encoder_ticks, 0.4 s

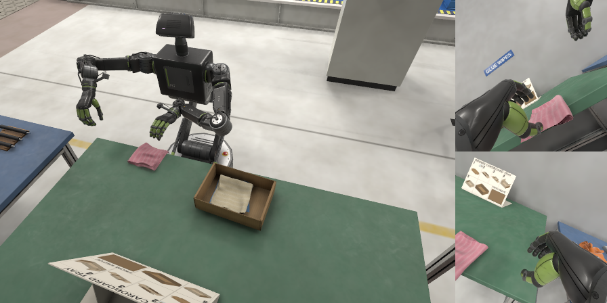R joints 98 64 -75 112 75 -64 56, 524 -222 155, 20 31 -93, 98 1 21, 38, tips 15 20 124, 21 74 125, 4 73 125, -12 74 122, -28 75 109. L joints 77 22 -106 134 -24 -112 98, 444 17 47, 82 -8 -56, -57 0 -82, 56, tips 15 -11 124, 21 -83 125, 4 -83 126, -12 -82 122, -27 -85 109. Torso joints 246. Base. Camera 1288 680 1014, -64 -22 -73, -31 95 -2
3164,2779,1195,3325,2899,1315,2687,38,15,20,124,21,74,125,4,73,125,-12,74,122,-28,75,109,2922,2294,841,3572,1776,773,3161,56,15,-11,124,21,-83,125,4,-83,126,-12,-82,122,-27,-85,109,246,0,0,2048

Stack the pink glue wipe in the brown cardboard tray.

3165,2779,1195,3325,2899,1315,2687,38,15,20,124,21,74,125,4,73,126,-12,73,122,-28,75,109,2816,2288,765,3501,1494,773,3137,57,15,-12,124,21,-82,125,3,-83,126,-12,-82,122,-27,-85,109,246,0,0,2048
